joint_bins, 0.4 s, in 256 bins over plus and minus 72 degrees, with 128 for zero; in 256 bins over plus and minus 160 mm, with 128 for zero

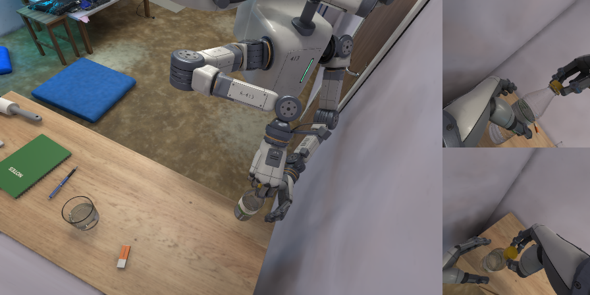R joints 118 66 -108 117 67 -88 81, 451 -288 239, -2 -3 -100, 85 -53 0, 21, tips 18 23 124, 24 63 126, 6 56 124, -10 43 56, -22 41 51. L joints 33 -1 -66 69 73 9 47, 456 -252 131, -1 -100 3, -100 1 -3, 91, tips 15 9 124, 21 -97 125, 4 -97 125, -12 -97 121, -28 -98 106. Torso joints 586. Camera 649 -569 792, -50 32 -80, 34 93 15

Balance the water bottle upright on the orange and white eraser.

127 143 130 115 124 130 110 17 126 129 128 128 128 128 128 128 128 128 128 128 128 128 128 128 128 128 128 128 128 128 227 128 126 128 128 128 128 128 128 128 128 128 128 128 128 128 128
